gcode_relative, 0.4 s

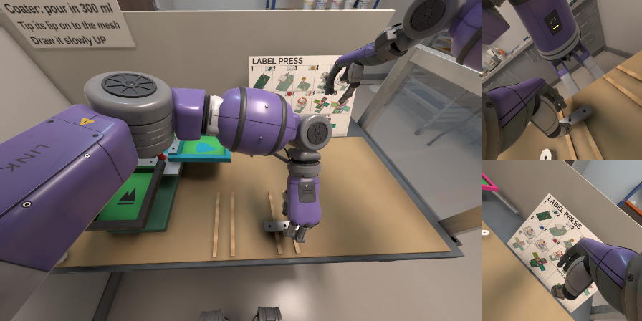R 618 -304 229, 0 0 -100, 97 25 0, 39, tips 15 20 124, 24 73 125, 6 74 125, -10 40 66. L 314 -127 64, 0 0 -100, 100 -1 0, 32, tips 15 -23 124, 23 -70 125, 7 -70 125, -10 -40 66. Base. Head -2 50. Camera 177 -4 464, 65 -3 -76, -4 -100 0

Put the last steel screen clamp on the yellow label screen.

T1 G91 G1 X0.0 Y0.0 Z0.0 A0.0 B0.0 C0.0 S39.3
T2 G91 G1 X0.8 Y0.6 Z-11.0 A0.0 B-0.2 C0.3 S31.6
